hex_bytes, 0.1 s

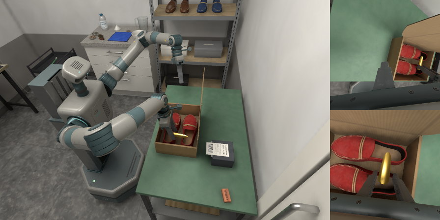R -4 843 634, 25 97 -5, -18 0 -98, 48. L 60 738 987, 11 88 -46, 21 -47 -86, 0. Base. Camera 929, -5 71 70, 100 7 0

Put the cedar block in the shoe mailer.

83683F7148197FF87C9F6800800800800800800FFF800800800
